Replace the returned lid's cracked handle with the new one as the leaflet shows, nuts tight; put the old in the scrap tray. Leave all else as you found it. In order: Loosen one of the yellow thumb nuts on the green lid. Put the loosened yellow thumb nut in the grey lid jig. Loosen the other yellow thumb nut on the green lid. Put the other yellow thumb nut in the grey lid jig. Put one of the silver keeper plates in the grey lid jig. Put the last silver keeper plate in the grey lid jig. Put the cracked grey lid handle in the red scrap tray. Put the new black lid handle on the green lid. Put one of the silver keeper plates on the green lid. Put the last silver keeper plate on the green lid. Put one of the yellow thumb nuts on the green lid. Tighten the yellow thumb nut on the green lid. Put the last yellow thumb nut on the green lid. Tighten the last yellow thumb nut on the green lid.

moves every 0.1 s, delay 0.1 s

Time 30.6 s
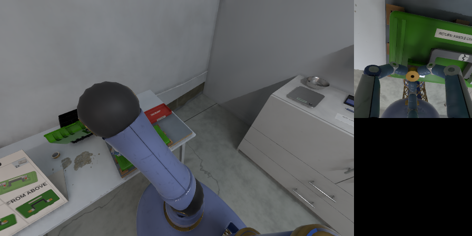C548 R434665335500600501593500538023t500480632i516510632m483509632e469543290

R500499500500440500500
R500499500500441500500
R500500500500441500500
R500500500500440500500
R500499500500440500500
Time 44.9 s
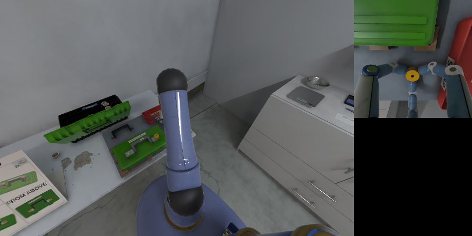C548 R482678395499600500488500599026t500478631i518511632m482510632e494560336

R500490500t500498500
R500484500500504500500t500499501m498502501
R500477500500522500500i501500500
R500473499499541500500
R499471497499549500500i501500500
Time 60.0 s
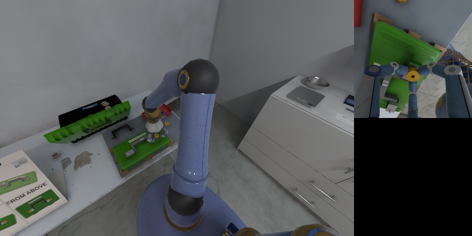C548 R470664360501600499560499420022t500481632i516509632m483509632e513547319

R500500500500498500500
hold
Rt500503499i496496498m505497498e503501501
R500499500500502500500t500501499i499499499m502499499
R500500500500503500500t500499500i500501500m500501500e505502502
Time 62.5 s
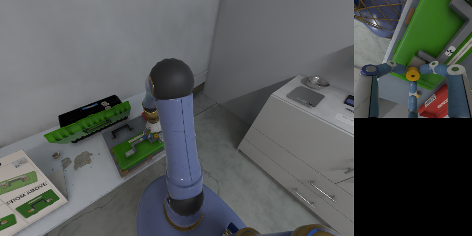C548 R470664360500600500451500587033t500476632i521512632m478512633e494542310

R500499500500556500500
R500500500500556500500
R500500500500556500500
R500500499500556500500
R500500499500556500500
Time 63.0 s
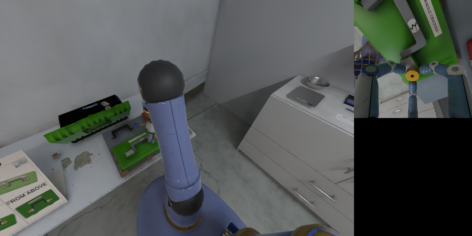C548 R470664360500600500551500586033t500476632i521512632m478512633e489542308

R500500500500556500500
R500499500500556500500
R500499500500556500500
R500500500500557500500
R500500500500556500500e494501498
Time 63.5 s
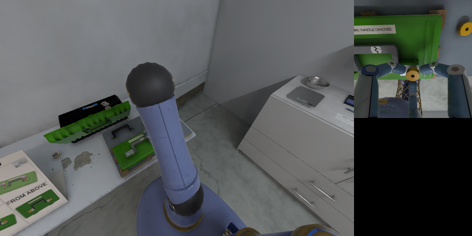C548 R470664360501600500600499498033t500476632i521512632m478512633e484543306

R500500500500556500500
R501500500500552500500
R500500500500533500500
R500500500500512500500
hold
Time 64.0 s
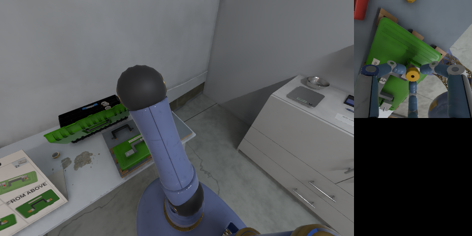C548 R470664360500600500559499419033t500476632i521512632m478512633e480543305

hold
R500500500500498500500t500505500i496498500m505498500
R500500500500497500500
Ri496498500
R500499500500498500500t500499501i496498501m501500500
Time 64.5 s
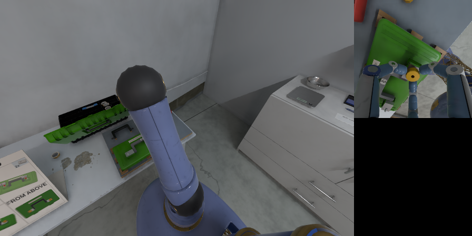C548 R470664360500600500559499419026t500479632i518511632m481511633e480543305

R500500500500496500500t500498500i500499500m501499499
R500500500500491500500t500501499i498498498m504498498
R500500500500473500500t500504498i496497496m506496496
R500500501500455500500t500502499i497498498m504498498
R500499501500446500500
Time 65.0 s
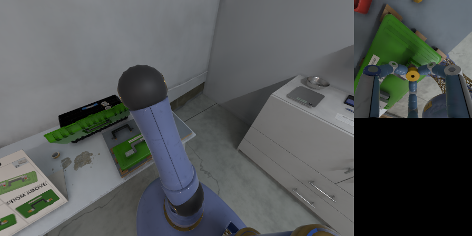C548 R470664360500600500575499433024t500479632i517510632m483509632e481543305

R500499500501444500500t500502499i497498498m505499498
R500500500501443500500i496497498m506498497
R500499500500444500500t500503498i495496497
R500499500500444500500m507497496
R500500500500444500500t500504498i494496496
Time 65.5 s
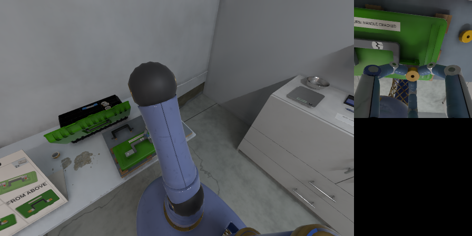C548 R470664360501600500595499530023t500480632i516510632m483509632e486542307

R500500500500444500500
R500499500500444500500
R500499500500443500500
R500500500500443500500
R500500500500444500500
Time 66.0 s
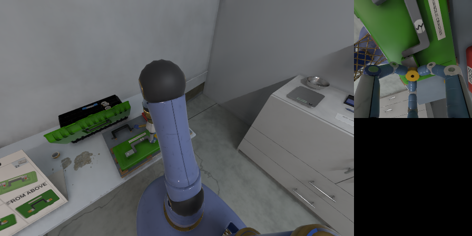C548 R470664360500600500520500598023t500480632i516510632m483509632e491542309

R500499500501444500500
R501499500501444500500
R501500500500444500500e512501506
R501500500500444499500
R501499500500443500500
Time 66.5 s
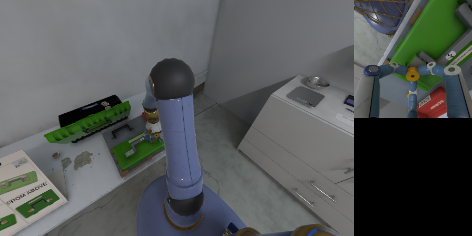C548 R470664360499600500425499566023t500480632i516510632m483509632e496542311

R500499500500443500500
R501500500500444500500
R501500500501444500500
R501500501501444500500
R500499501500444500500
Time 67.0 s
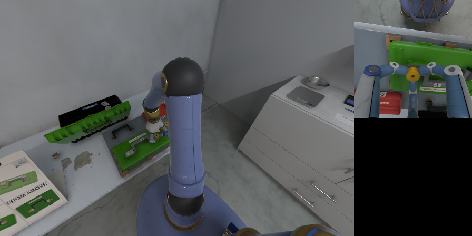C548 R470664360500600500406500467023t500480631i516510632m484509632e501543313

R500499501500444500500i494495496m507497496
R501500501501444500500e516504507
R501500500501444500500
R501499501500444500500
R500499501500443500500
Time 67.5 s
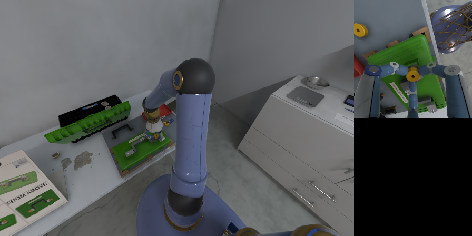C548 R470664360500600500482500402023t500480631i516510632m483510632e508545317

R500497500500444500500
R501494500500448500500e527511510
R501495500500467500500e525510509
Re511505504
R499500499500498500500t500502498i494498497m505498497
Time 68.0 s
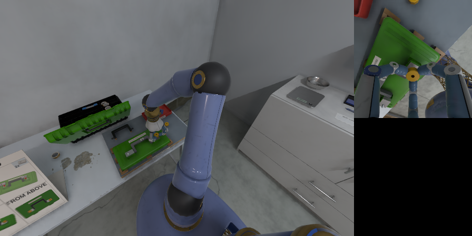C548 R470662360500600499567499426022t500480632i517509632m484510632e519549321

Rt500502499i495498498m504498498
R500500500
R500499501500503500500
R502492505500516500500e506500498
R506485510500531500500e505497494
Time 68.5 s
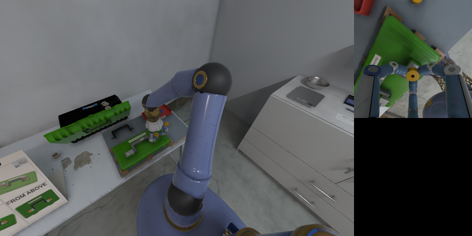C548 R470662360501600500568499426023t500479632i517509632m484509632e519549321

R511488517500543500500
R513495524499552500500i494497496m505498497
R514499527499556500500t500504498i493497496m506497497
R515501527500556500500
R515502526500556500500
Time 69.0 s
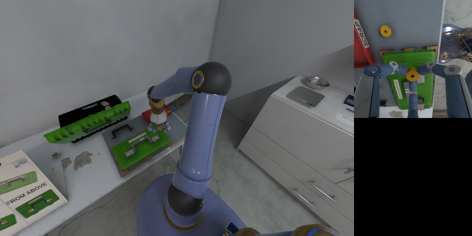C548 R475658370500600499492499400023t500480632i517509632m484509632e518549320

R515502526500556500500
R515502527500556500500
R515502527500557499500
R515502526499557499500
R515503526499556500500
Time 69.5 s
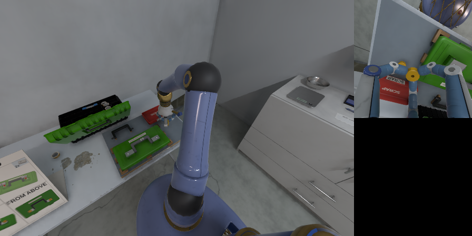C548 R484659385499600499409499458023t500480632i516509632m484509632e513551325

R515503527500556500500
R515505526500556499500
R514510524499556499500
R512516521499557500500
R509522516500557499500
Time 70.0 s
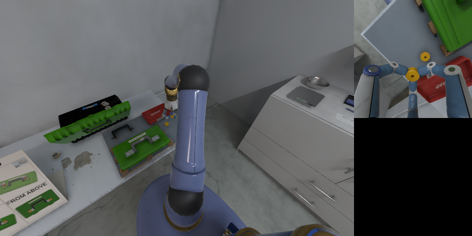C548 R492662399499600498419500559023t500480632i516509632m484509632e509557333

R505526510500554499500
R502526504500539499500
R501524501500523500500
R501518500500511500500
R500512500
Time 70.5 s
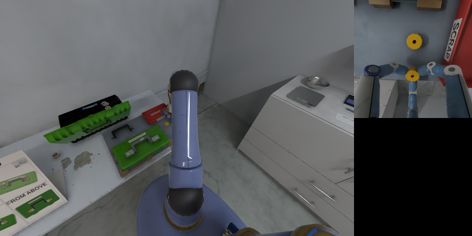C548 R494675403499600498488502599023t500480632i516509632m484509632e503564340

Rt500503498i494498497m505497497
Rt500502499i495498498m503498498
R500501500m504498498
Rt500503498i494497497m505497497
Rt500503499i495498498m504498498
R500501500500499500500t500501500i498499500m502499500
R500501500500498500500t500499500i501500500m499500500
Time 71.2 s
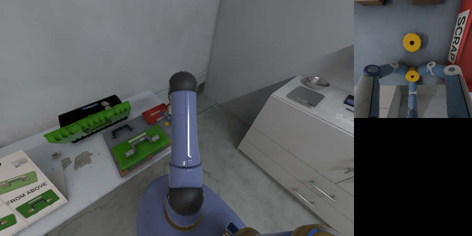C548 R494678404499600498491502600023t500480631i516509632m483509631e503565341

R500500500500498500500t500498500i501501500m499501500
Rt500498500i502501500m498501500
R500499499t500498500i502502500m498502500
R500497499t500495500i506503500m494504500
R500489500500498500500t500492500i508505500m492505500
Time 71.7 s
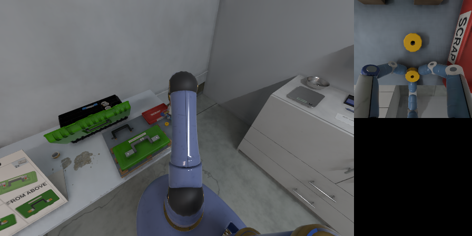C548 R494678403499600498489502599028t500477631i518511632m481510632e503565341

R500480500500495500500t500493501m493504501
R500469499501482500500
R498461496501466500500i502501501
R491462483501454500500
R481469468501447500500e510474471
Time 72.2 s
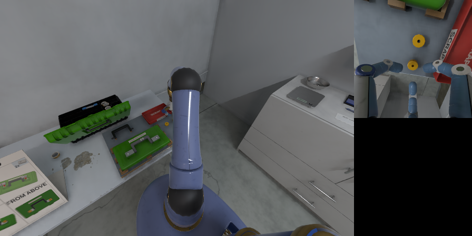C548 R494665403499600499462500593045t500469632i526515632m474515633e505559335

R474483456501444500500
R471497450500443500500
R469504448500443499500
R470505450500446499500
R474504455500452500500
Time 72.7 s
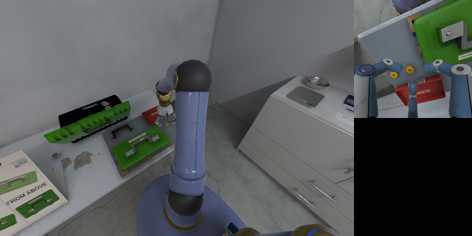C548 R481658380500600501401500514046t500469632i527515633m473515633e507547320

R478503461499459500500
R482503468499467500500
R486503476499474500500
R492501487499485500500
hold
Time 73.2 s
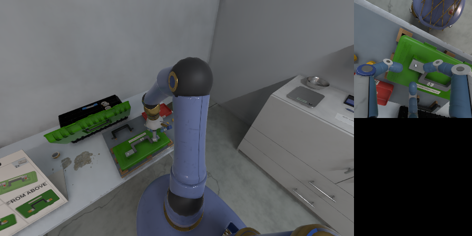C548 R469660361500600501416501445046t500469632i527515633m473515633e505543312

hold
R500500500
R500502500
R500510500
R500517500
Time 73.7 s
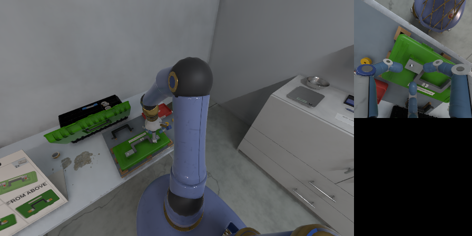C548 R469660360500600500419500442046t500469632i527515633m473515633e505543312

R500518500
R501515500
R500508499501499501500
hold
R500500500500500500500
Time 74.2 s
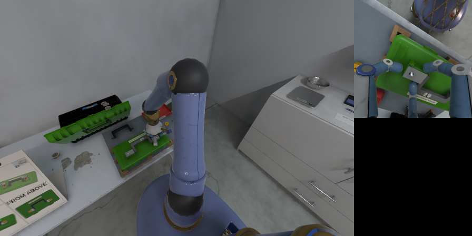C548 R469668359500600500419500441046t500469632i527515633m473515633e505546318

hold
hold
Rt500502500i497498500m503499500
Rt500504500i495497500m504498500
Rm504498500
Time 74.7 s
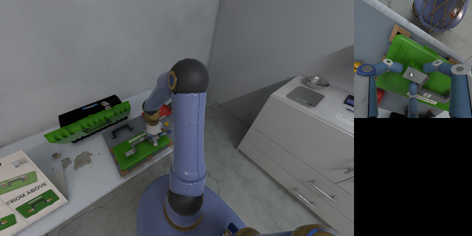C548 R469668360500600500419500441043t500470632i526515633m474515633e505546318

Rt500505500i495497500m504497500
Rt500505500i495497500m504497500
Ri495497500m504498500
Rt500503500i499500500m501500500
Rt500500499i497499497m503499498
Rt500502498i494497496m506497497
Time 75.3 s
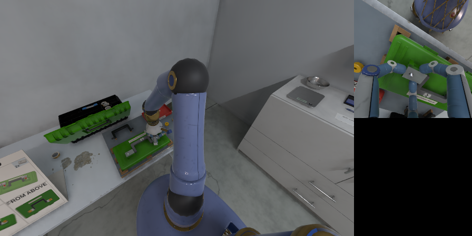C548 R469668360500600500419500441032t500476633i520511634m479512633e504546318

Rt500500499i495497497m504498498
R500498500i495498498
R500493500
R500486500
R500482500
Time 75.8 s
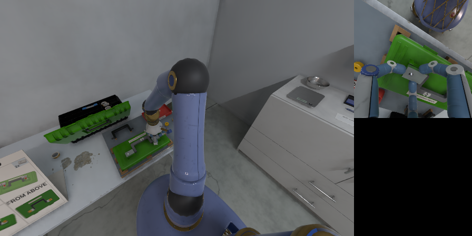C548 R469667360500600500419500441031t500476632i520510632m479511632e505545317

R500481500i496499498
R501488500
R500496500
hold
hold
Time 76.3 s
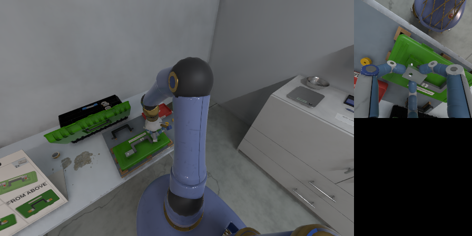C548 R469660360500600500419500442031t500475632i520510632m479511632e505542312

R512500504i496500498
R524500509501500500500
R536501513m504499498
R543502515501500500500
R549505517
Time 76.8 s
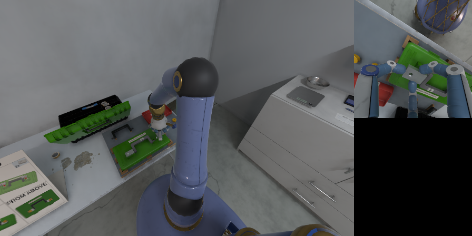C548 R478660363499600501419500441031t500476632i520511632m479511633e509542311

R548511516501500500500e523506507
R536522512502500500500t500502499i496499498
R521531507i495498498m505498497
R509531503m506498497
R502527501
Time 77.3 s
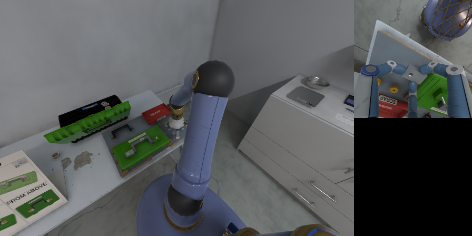C548 R498670370498600502419500441031t500476632i520511632m479511632e519547317

R499519499501500500500t500502499
R499512499
R500506500t500501499i495499498m505498497
Ri496500499m504499498
R500500500t500501500
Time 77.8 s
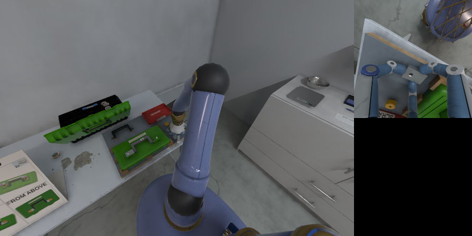C548 R499679370498600503419500441030t500476632i520510632m480511632e519551324

Ri496499499m505498498
Rm504499498
R500500500500499500500t500500499i499500499m501499499
R500500500500498500500i501500500m499500500
Rt500499500i501501500m499501500
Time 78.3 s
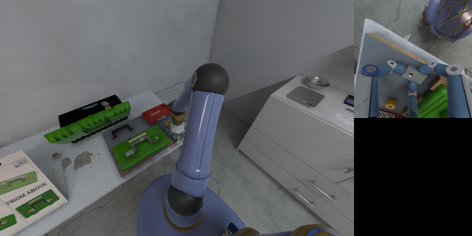C548 R499679370499600503419500441031t500476632i519511632m479511632e519551324

R500499500t500498500i502501500m499501500
R500498500t500497500i503502500m498502500
R500497500t500494500i506504500m495503500
R500491500500502500500m496503500
R500483500500507500500t500497501m497503500
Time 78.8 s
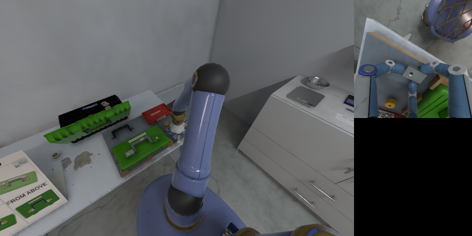C548 R499678370498600503420500440038t500472631i523513632m476513633e519551323

R500473500500519500500
R498466499499532501500
R491462495498542502500
R481463490498549502500
R469476484498552501500
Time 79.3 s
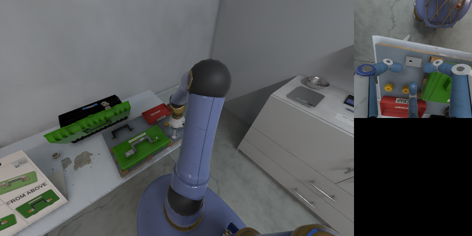C548 R497663369499600503402499480046t500469632i527515632m473515633e514543312

R459490478498553501500
R455499476498553501500
R455502475498553502500i500500501
R455503475498553502500
R455503475498553501500
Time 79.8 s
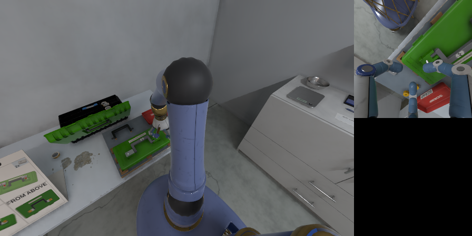C548 R477657358500600502430499571046t500469632i527515632m473516633e501539303

R455503475499553501500
R455503475499553501500
R456503475499552501500
R457503476499550501500e484503501
R461502478499546501500
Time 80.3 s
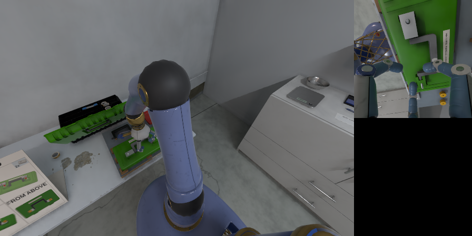C548 R453659345501600501521499598046t500469633i527515633m473516633e491539301

R467502481499540501500
R473502485499533501500
R479501488499526501500
R488500493500515501500
hold
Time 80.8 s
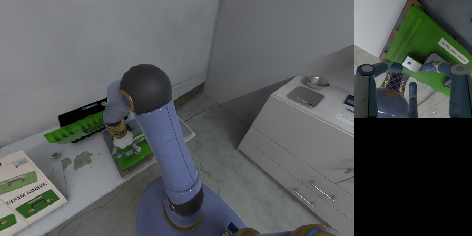C548 R436660336501600500579500562046t500469633i527515633m473516633e483541301

hold
hold
R500500500
hold
R500505501
R500513502
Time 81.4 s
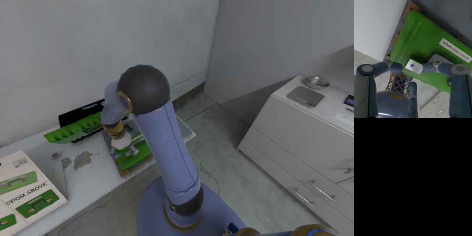C548 R435660335500600500581500559046t500469633i527515633m473516633e482541300

R500518502
R500517501
R500512500
hold
hold
